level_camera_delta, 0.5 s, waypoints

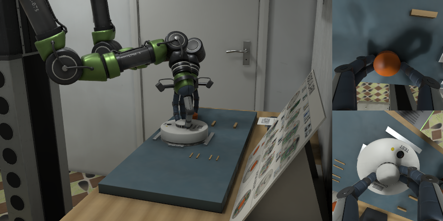R 48 347 1062, 1 100 0, -28 1 96, 47, tips 0 -32 146, 12 32 147, -12 32 147. L 78 386 1266, 0 100 0, -33 0 -94, 53, tips 0 35 145, 12 -35 146, -12 -35 146. Base. Camera 431, -1 28 96, 100 3 0

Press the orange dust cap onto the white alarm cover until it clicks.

R500512500499499500483t500530489i500476493m500476492 L500500500500500500485t500493499i500505499m500506499 B500500500
